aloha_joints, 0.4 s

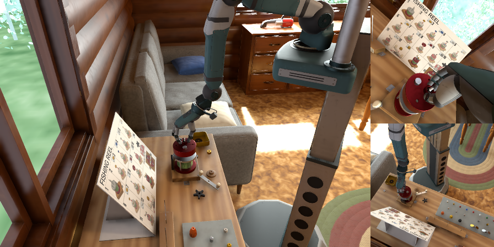R joints -41 67 111 -36 6, 417 334 158, -4 5 -100, 81 59 0, 17, tips 14 32 123, 21 65 125, 3 63 124. Torso joints 939. Base. Camera -72 1126 839, 44 -72 -54, -86 -51 -1
[-0.714, 1.176, 1.943, -0.627, 0.101, 0.18, 0.014, 0.032, 0.123, 0.021, 0.065, 0.125, 0.003, 0.063, 0.124, 0.939, 0.000, 0.000, 0.000]

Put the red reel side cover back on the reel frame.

[-0.714, 1.185, 1.937, -0.629, 0.100, 0.02, 0.017, 0.051, 0.117, 0.020, 0.050, 0.120, 0.004, 0.059, 0.122, 0.939, 0.000, 0.000, 0.000]
